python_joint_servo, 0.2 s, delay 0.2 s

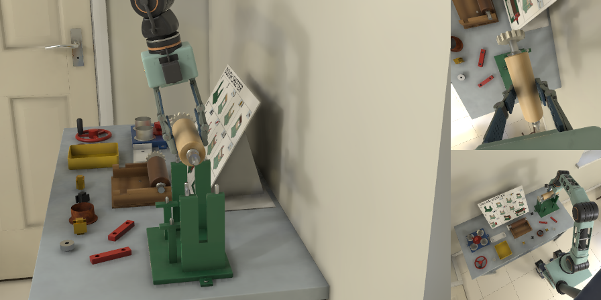R joints 13 31 -9 86 11 53 65, 601 -174 250, 20 0 -98, 98 0 20, 48. Torso joints 404. Base. Camera 477 -1395 658, 15 93 -33, 99 -16 -1
arm.servo_j([0.220, 0.542, -0.154, 1.493, 0.186, 0.931, 1.128])
arm.gripper.move(0.048)
torso.move(0.404)
base.move(0.000, 0.000, 0.000)

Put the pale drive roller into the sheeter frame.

arm.servo_j([0.234, 0.602, -0.148, 1.483, 0.203, 0.869, 1.106])
arm.gripper.move(0.039)
